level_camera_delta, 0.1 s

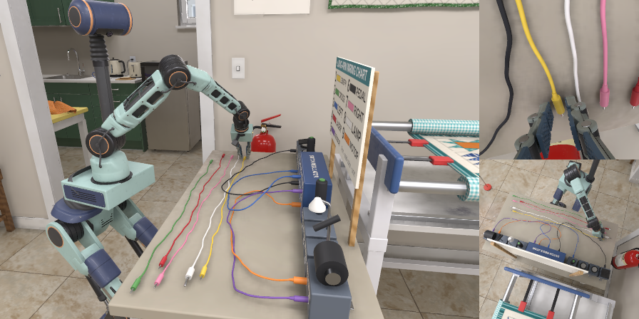R 20 519 1460, 7 87 49, -99 1 13, 21. Base. Camera 548, 0 35 94, 100 0 0

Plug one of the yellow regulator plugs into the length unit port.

R500503500500500500500
